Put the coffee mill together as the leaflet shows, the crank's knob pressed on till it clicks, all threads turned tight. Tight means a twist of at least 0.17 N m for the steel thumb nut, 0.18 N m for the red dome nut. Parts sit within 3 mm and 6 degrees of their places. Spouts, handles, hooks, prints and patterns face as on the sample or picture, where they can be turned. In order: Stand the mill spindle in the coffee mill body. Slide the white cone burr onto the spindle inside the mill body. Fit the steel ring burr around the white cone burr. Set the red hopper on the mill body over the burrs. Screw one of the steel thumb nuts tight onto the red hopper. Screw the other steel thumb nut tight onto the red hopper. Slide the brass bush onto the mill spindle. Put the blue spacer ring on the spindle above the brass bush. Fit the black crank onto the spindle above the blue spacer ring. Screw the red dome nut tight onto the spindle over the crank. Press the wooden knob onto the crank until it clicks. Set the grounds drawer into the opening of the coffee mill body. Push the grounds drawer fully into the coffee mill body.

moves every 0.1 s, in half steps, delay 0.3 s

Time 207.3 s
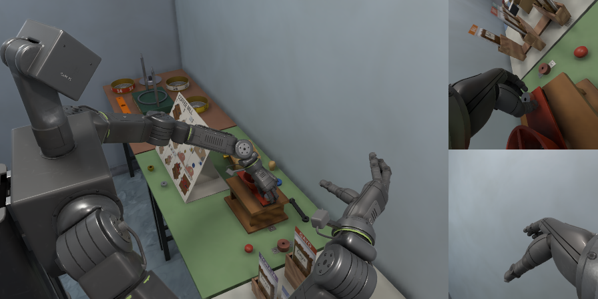C535 R551612384484506598590459518080t513490603i518589604m503590605r489590602l476588586e488674324 L529732503524595519441499580029t522480604i519438606m504439606r492464548l482465543e440658505

Lt499498500r500500502
hold
Lr500500502l501500501
Lr500500502
hold
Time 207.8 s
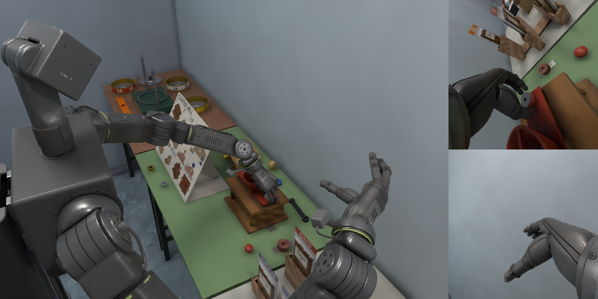C535 R551612384484506598590459518080t513490603i518589604m503590605r489590602l476588586e488674324 L529732503524595519441499580036t513485605i520437605m505437606r492466553l481467548e440658505

Ll500500501
L494488500t500503500i500497500m500497499
L489470496500498500500l500501501e488476523
L471450491500490500500
L444438484500476500500
L410442484500464500500
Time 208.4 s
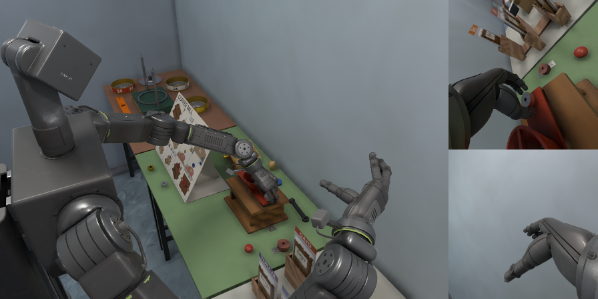C535 R551612384484506598590459518080t513490603i518589604m503590605r489590602l476588586e488674324 L529732503524595519440499580038t513486605i520435605m505435605r492466555l482467550e440658505

L379458493497456500500
L359476507496454498500
L352492521496456498500
L353504534496458498500
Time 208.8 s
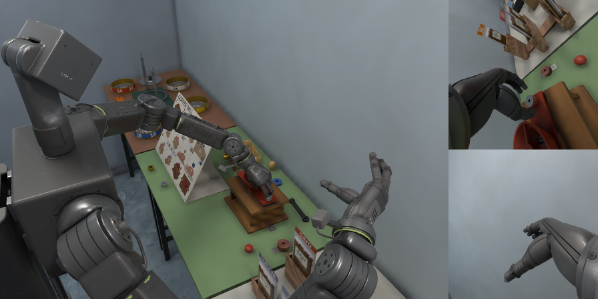C535 R551612385483506598590459518080t513490603i518589604m503590605r489590602l476588586e488674324 L521723502521595524431497572041t513487605i520434605m505434605r492466555l482468550e433649515

L356514547497460500500
L359522557497462500500
L365528563499464498500
L368534568500464500500
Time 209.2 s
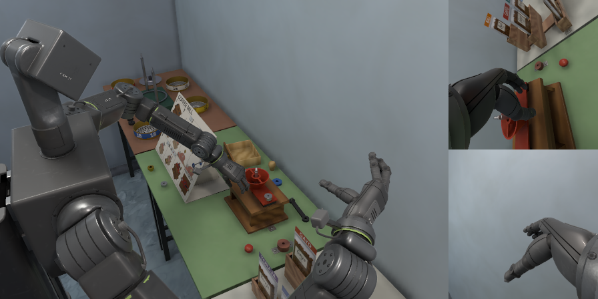C535 R551612385483506598590459518080t513490603i518589604m503590605r489590602l476588586e488674324 L499722506516595526416499554041t513487605i520434605m505434605r492466555l482468550e413643524

L370538572500466500500
L372542575500466500500
L373544577500466500500
L378548578500466500500
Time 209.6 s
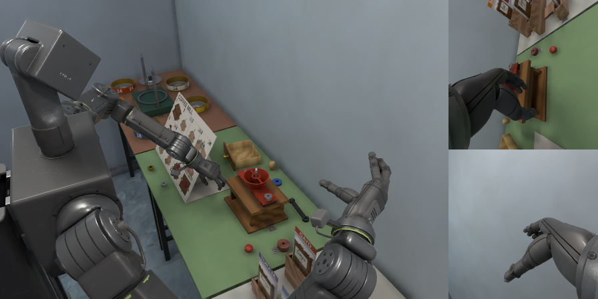C535 R551612385483506598590459518080t513490603i518589604m503590605r489590602l476588586e488674324 L478727516511595528407500536041t513487605i520434605m505434605r492466555l482468550e393643526

L380550581500466500500
L386554585500464500500
L389556589498464501500
L395560592498462501500
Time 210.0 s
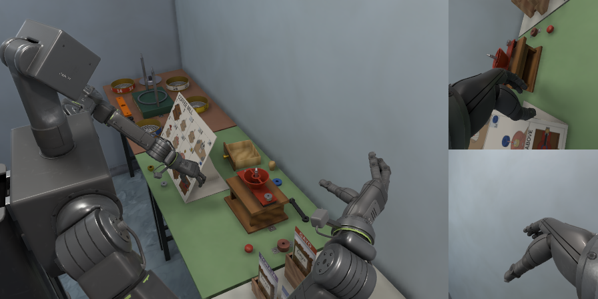C535 R551612385483506598590459518080t513490603i518589604m503590605r489590602l476588586e489674324 L459734528506595529402500519041t513487605i520434605m505434605r492466555l482468550e380641525

L400562596500460500500
L404566597500460500500
L410566598500458500500
L419562590501460502500
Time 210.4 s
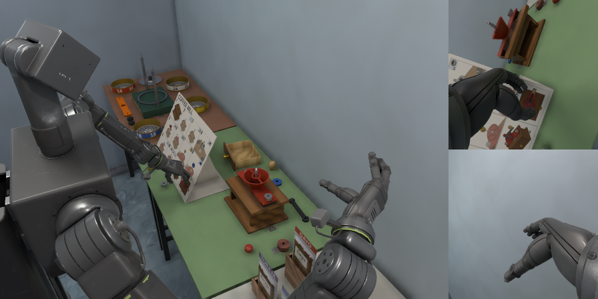C535 R551612385484506598590459518080t513490603i518589604m503590605r489590602l476588586e489674324 L442743542500596529400500499041t513487605i520434605m505434605r492466555l482468550e373642522

L435550574501466502500
L455536552501476502500
L474520528
hold
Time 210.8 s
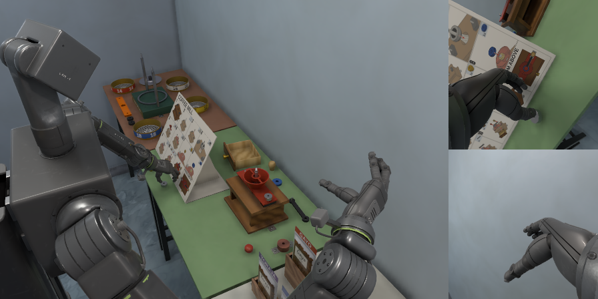C535 R551612385484506598590459518080t513490603i518589604m503590605r489590602l476588586e489674324 L429753557494596528402500478041t513487605i520434605m505434605r492466555l482468550e370650518

hold
hold
hold
hold
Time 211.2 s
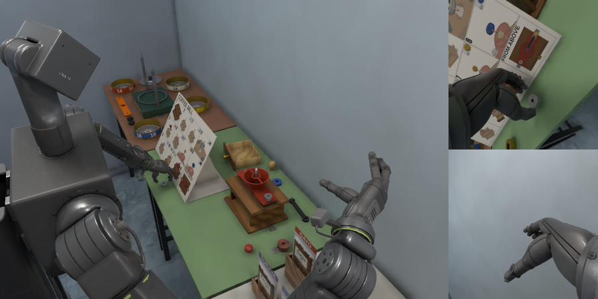C535 R551612385484506598590459518080t513490603i518589604m503590605r489590602l476588586e489674324 L424757562491596527404500471041t513487605i520434605m505434605r492466555l482468550e370655516

hold
hold
hold
L500498497
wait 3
L499510498502500499500
L498520501
L498530501
L496532501
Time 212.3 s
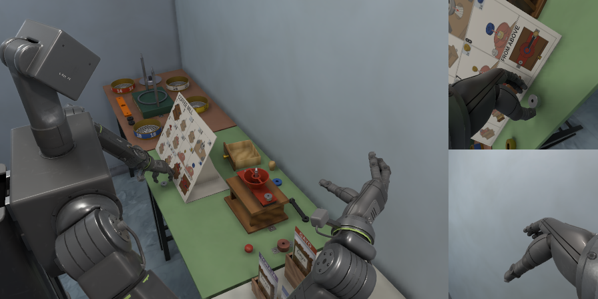C535 R551612385484506598590459518080t513490603i518589604m503590605r489590602l476588586e489674324 L425757562491596528404500470041t513487605i520434605m505434605r492466555l482468550e370655516

L497524500
hold
hold
Lt500496500i500503500m500502500
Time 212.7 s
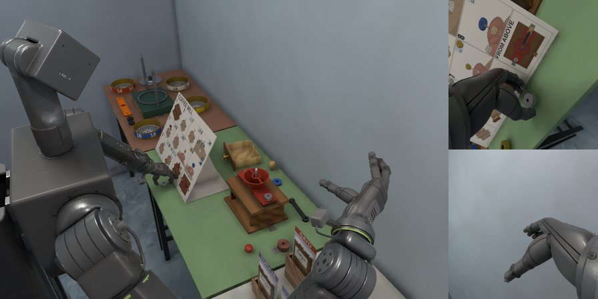C535 R551612385484506598590459518080t513490603i518589604m503590605r489590602l476588586e489674324 L424761563492596528404500470041t513487605i520434605m505434605r492466555l482468550e371660514

Lt500494500i500505500m500504500
Li500505500m500504500
Lt500495500i500505500m500504500
Lt500496500i500505500m501504500
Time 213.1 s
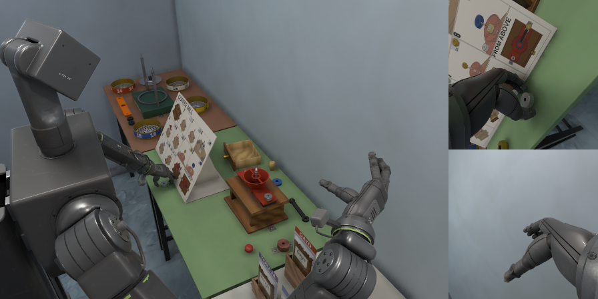C535 R551612385484506598590459518080t513490603i518589604m503590605r489590602l476588586e489674324 L424762563492596528404500470038t513486605i520435605m505435605r492466555l482468550e371662513

Lt500496500i500505500m501504500
Lt500496500i500505500m500504500
Lt500495500i500505500m500504500
Lt500500499m500502500
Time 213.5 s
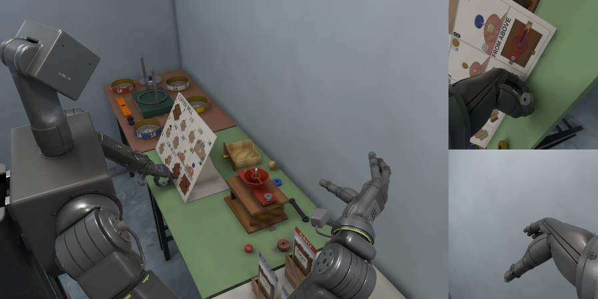C535 R551612385484506598590459518080t513490603i518589604m503590605r489590602l476588586e489674324 L424762563492596528404500470027t513480605i520442605m505440605r492466555l482468550e371662513

Lt500495498i499502499
Lt501490498i499503499m500503499r500500498l500500498
Lt501486496i499504498m500504498l501500498
Lt501487497i499505498r500500497
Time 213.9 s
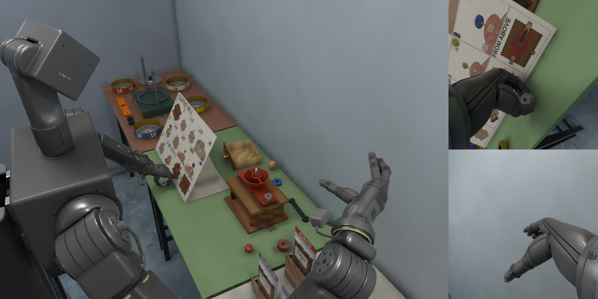C535 R551612385484506598590459518080t513490603i518589604m503590605r489590602l476588586e489674324 L424762563492596528404500470023t513480605i520445606m506442605r492466555l482468550e371662513

Li499507498m499506498l501499498
Lr500500498
Lr500500498l500500498
hold
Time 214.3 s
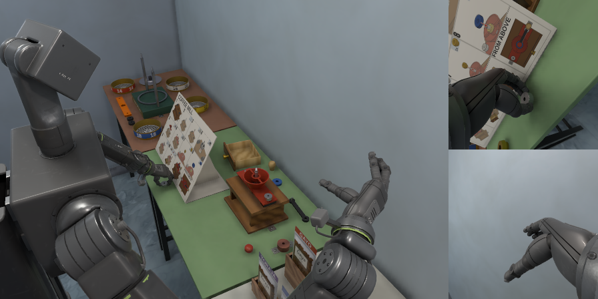C535 R551612385484506598590459518080t513490603i518589604m503590605r489590602l476588586e489674324 L424762563492596528404500470021t513477604i520444605m506442605r492466553l483467548e371662513

Lr500500498l500500498
hold
L499496498r500500498l500499498
L500480497
L506462495
L526446481500498500500r500499498l500499499
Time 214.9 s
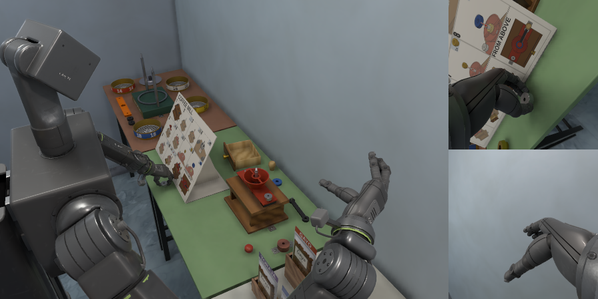C535 R551612385484506598590459518080t513490603i518589604m503590605r489590602l476588586e489674324 L424762563492596528404500470021t513477604i520445605m505442605r492466550l482467545e371662513

L545436464500494500500
L564428443500490500500
L574422429500486500500
L580416418498484501500t500489497r500499499
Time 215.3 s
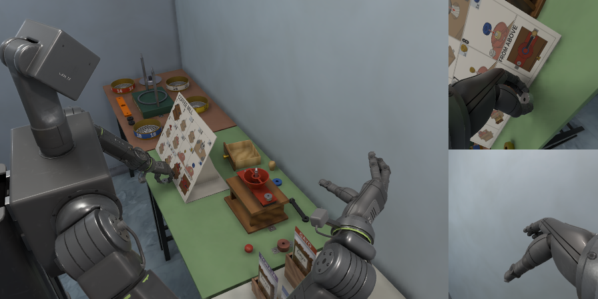C535 R551612385484506598590459518080t513490603i518589604m503590605r489590602l476588586e489674324 L427757561492596528405501470021t513477604i520445605m505442605r492466548l482466544e371657516

L581414413498482501500
L581412410498482501500
L584410410498480501500
L592410416498480501500
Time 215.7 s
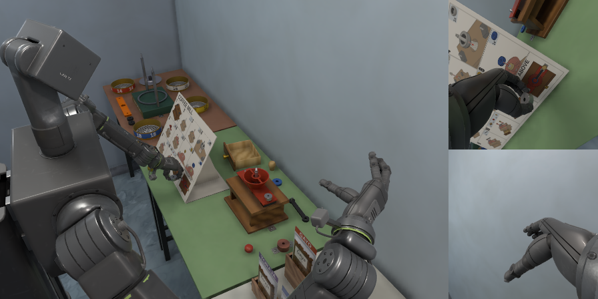C535 R551612385484506598590459518080t513490603i518589604m503590605r489590602l476588586e489674324 L439745551490595528407501463021t513477604i520445605m505442605r492465547l482465543e374646521

L600414423498478501500
L611422436498476501500
L622432451500474500500
L633448474500474500500
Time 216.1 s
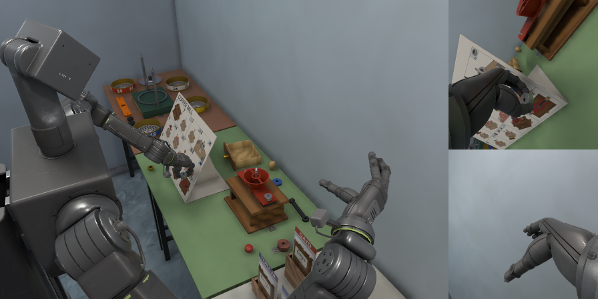C535 R551612385484506598590459518080t513490603i518589604m503590605r489590602l476588586e489674324 L453731538487595527412501453021t512477604i520445605m505442605r492465547l482465543e376644523

L641464495500474500500e621570481
L643484517500476500500e633562474
L645498534499478498500
L642510547502480499500
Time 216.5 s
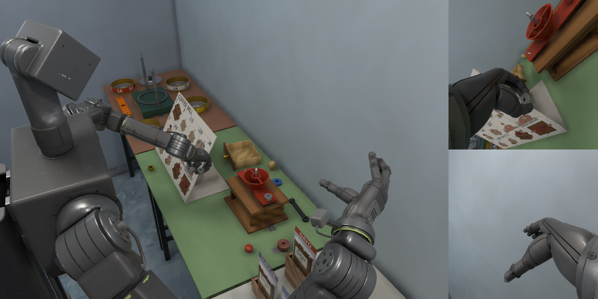C535 R551612385484506598590459518080t513490603i518589604m503590605r489590602l476588586e489674324 L471722531483596524419500442021t512477604i520445605m505442605r492465547l482465543e387653522

L636516552502482499500
L622518548502484499500
L602520542502486499500
L570524530
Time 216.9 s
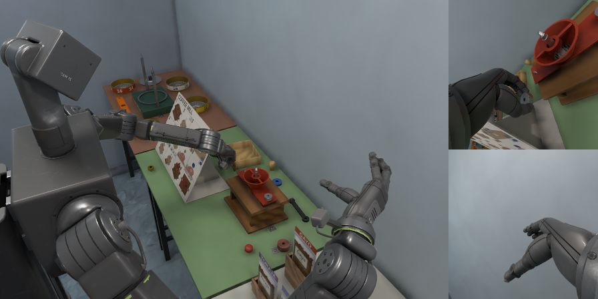C535 R551612385484506598590459518080t513490603i518589604m503590605r489590602l476588586e488674324 L494721536480596521426499432021t512477604i520445605m505442605r492465547l482465543e408662517

L540528519503494497500
L516522510
hold
L498506504
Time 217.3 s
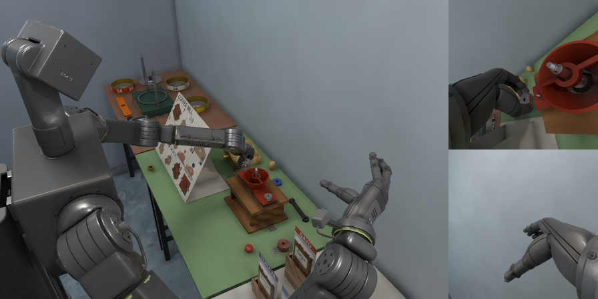C535 R551612385484506598590459518080t513490603i518589604m503590605r489590602l476588586e488674324 L510725542478596519431499427021t512477604i520445605m505442605r492465547l482465543e428664509

hold
hold
hold
hold
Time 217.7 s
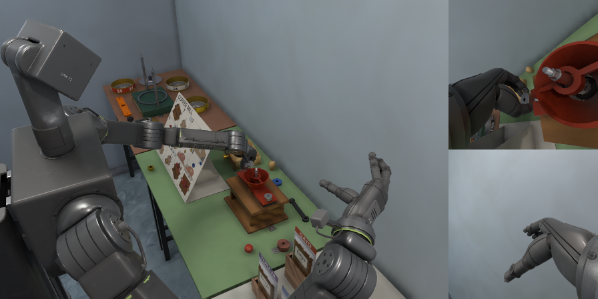C535 R551612385484506598590459518080t513490603i518589604m503590605r489590602l476588586e488674324 L511727543479596520432500427021t512477604i520445605m505442605r492465547l482465543e431665507

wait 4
L497498500
hold
hold
L498506501
L500514500501500502500
L500522500
L500524500
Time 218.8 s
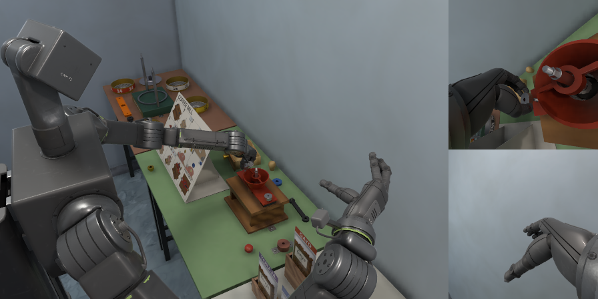C535 R551612385484506598590459518080t513490603i518589604m503590605r489590602l476588586e488674324 L511728543479596520432500427021t512477604i520445605m505442605r492465547l482465543e431665507

hold
L497510500
hold
hold
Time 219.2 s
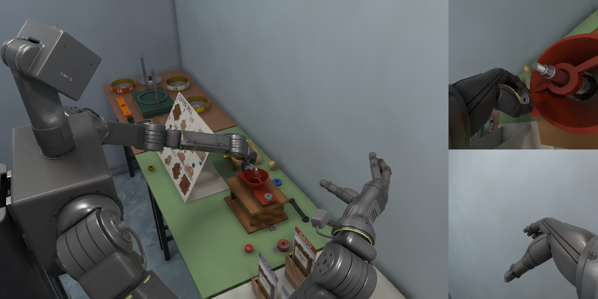C535 R551612385484506598590459518080t513490603i518589604m503590605r489590602l476588586e488674324 L511731543478595521432500427021t512477604i520445605m505443605r492465547l482465543e433666505

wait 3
L477500507t500494499i500503499m500503499
L462500508t501500500i500500501m500501500
L466500495t500501500i500499500m500499500
L482500479t499503500i499501499m500499500
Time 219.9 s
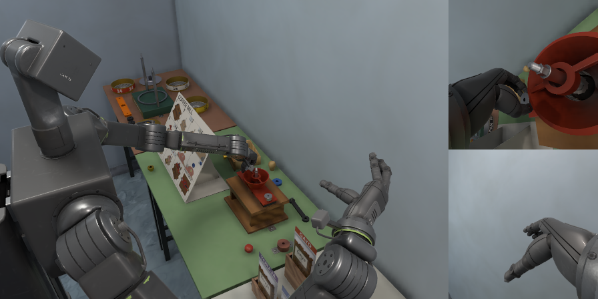C535 R551612384484506598590459518080t513490603i518589604m503590605r489590602l476588586e488674324 L512731543478595521432500427021t512478604i520446605m505443605r492465547l482465543e433666504

L507502471t499504500i498503499
L528502474i498506499m500502499
L538500489i498509498m500505498
L539500506i498509498m501507498
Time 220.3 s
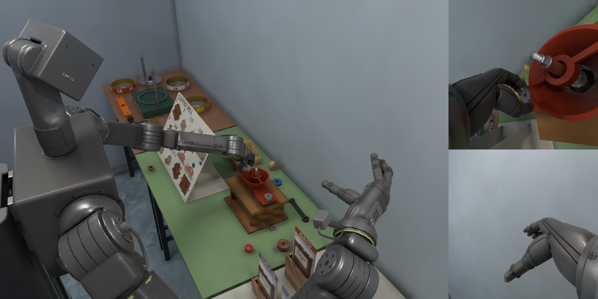C535 R552612384484506598590459518080t513490603i518589604m503590605r489590602l476588586e488675324 L509731543479595521432501427028t513478604i522436606m505438606r492465547l482465543e429667506

L523498527i499504499m501507498
L502498543i500499500r500500501l500500501
L475498542i501497501m500501500e490488516
L455498533i501496501m500499501r500500502
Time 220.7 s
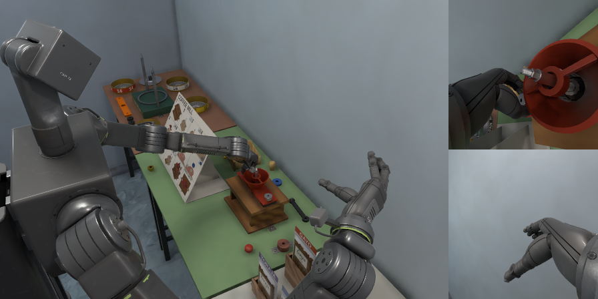C535 R551612385484506598590459518080t513490603i518589604m503590605r489590602l476588586e488674324 L513732541478595521432500427027t513481604i519443604m504439605r492465547l482465543e435667503

L446500514t495494500l500500501
L449502493t492491499i500499500
L471500469t495491499r500501501
L495500454t499498500r500500502l501502502
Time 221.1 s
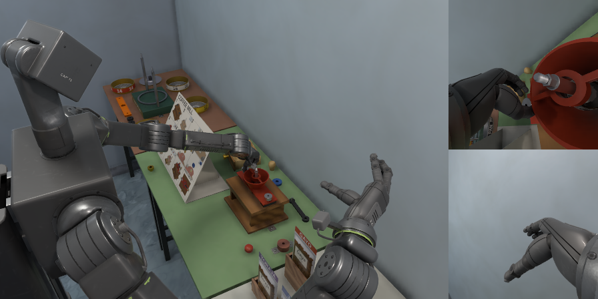C535 R551612384484506598590459517080t513490603i518589604m503590605r489590602l476588586e488675324 L513731545478595521432500427033t518488605i520442605m505442604r492465548l482465544e436665504

L522496455t501501500r500500502l500501502
L538498462r500500502
L545498482i500510499l500500501
L541498505t501501500i500509499r500500502l500500501
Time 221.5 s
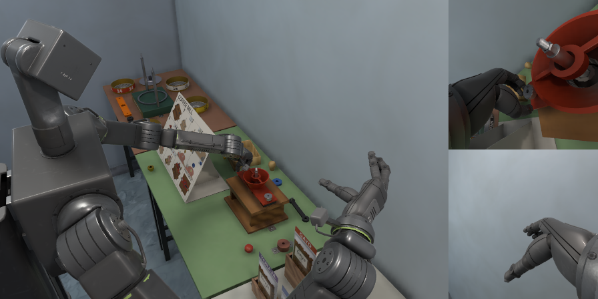C535 R551612385483507598590459518080t513490603i518589604m503590605r489590602l476588586e489674324 L507732544478595521432501426028t511479604i520436606m505441605r492465550l482466545e429666507

L522498529i500503500m501506499
L501498544i500499500r500501501
L474498543m500501500r500501501l501500501
L456498532m500499500
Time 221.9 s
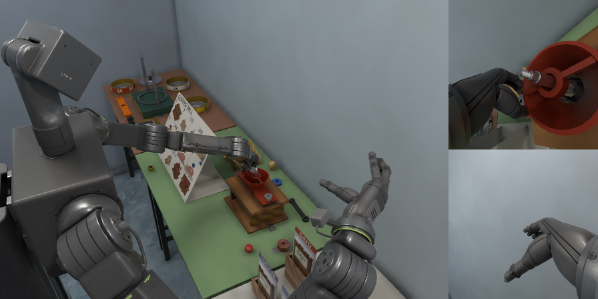C535 R551612385484506598590459518080t513490603i518589604m503590605r489590602l476588586e488675324 L514732541478595521432500427027t512481604i520442605m505439605r492465552l482467547e435666503

L446500514t495495500
L451502492t493491499
L472500471t495492499
L495500454t499498500r500500501l500501501
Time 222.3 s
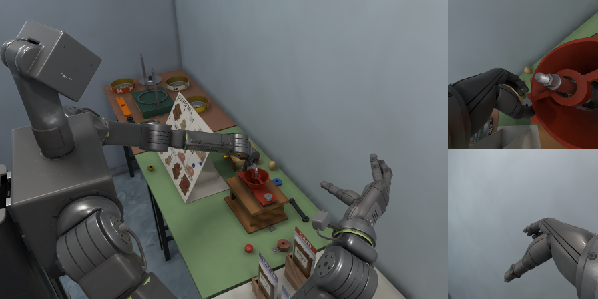C535 R551612384484506598590459517080t513490603i518589604m503590605r489590602l476588586e488675324 L513731546478595520432500427034t518488605i520441605m505441605r492466553l482467548e436665504

L520498456t501501500
L538498462
L545498482i500509499
L541498505i500509499m501506499
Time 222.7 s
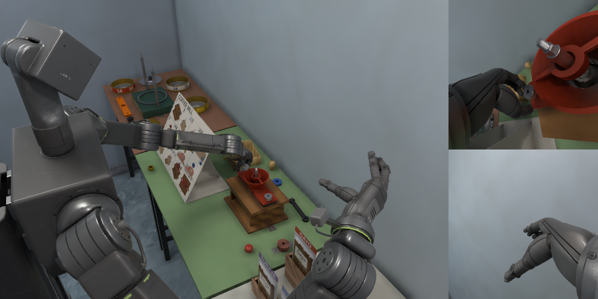C535 R551612385483507598590459518080t513490603i518589604m503590605r489590602l476588586e489674324 L507732544478595521432501426028t511479604i520436606m505440605r492466554l482467548e429667507

L522498529i500502500m501506499
L500498543i500499500
L475498542m499500500
L456498532m499499500e464496528
